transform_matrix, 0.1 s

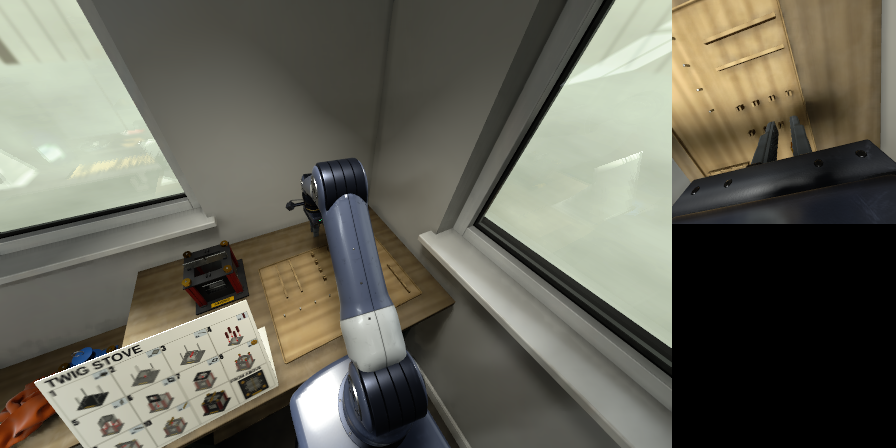R 625 -77 172, 0 4 -100, 100 1 0, 20. Base. Camera 16 118 813, 66 -31 -69, -43 -90 0
matrix: -0.006 1.000 0.002 0.625 0.999 0.006 0.039 -0.077 0.039 0.002 -0.999 0.172; gripper: 0.020
base: 0.000 0.000 0.000

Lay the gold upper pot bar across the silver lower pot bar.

matrix: -0.008 1.000 0.002 0.620 1.000 0.008 0.030 -0.131 0.030 0.002 -1.000 0.162
